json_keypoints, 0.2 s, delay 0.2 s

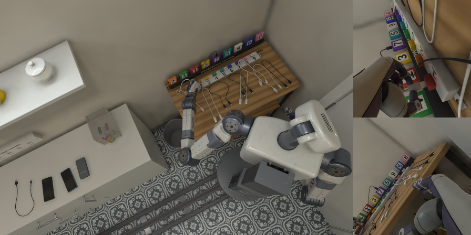R 346 -30 842, -3 100 2, 100 3 1, 96, tips 15 -12 123, 21 106 124, 4 106 125, -13 107 122, -28 104 102. L 331 594 887, 52 74 -42, -82 57 -1, 4, tips 18 -33 106, 19 -60 108, 6 -44 65, -10 -42 57, -22 -42 52. Base. Camera -270 212 2256, 23 25 -94, 42 -90 -13
{"right": {"points": [350.1, -149.6, 839.1, 287.9, -31.7, 840.8, 403.9, -27.7, 842.5], "thumb": [15.0, -12.0, 123.1], "index": [21.1, 105.7, 124.2], "middle": [4.0, 106.3, 125.3], "ring": [-12.5, 106.7, 121.6], "little": [-28.1, 104.4, 102.2]}, "left": {"points": [268.6, 505.3, 937.5, 321.0, 601.1, 886.4, 340.8, 587.4, 886.6], "thumb": [18.2, -33.0, 106.0], "index": [18.5, -60.0, 107.6], "middle": [6.2, -44.2, 64.9], "ring": [-9.8, -42.3, 57.0], "little": [-22.1, -41.6, 52.1]}, "base": [0.0, 0.0, 0.000]}

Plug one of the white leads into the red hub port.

{"right": {"points": [350.3, -150.1, 838.9, 288.1, -32.2, 840.6, 404.0, -28.2, 842.3], "ring": [-12.6, 106.7, 121.6]}, "left": {"points": [279.1, 500.4, 937.9, 321.8, 600.5, 886.4, 340.0, 590.8, 886.7], "thumb": [18.2, -35.1, 105.1], "index": [19.1, -56.7, 105.7], "middle": [6.3, -44.2, 65.0], "ring": [-9.9, -42.3, 56.9], "little": [-21.8, -41.6, 52.2]}}
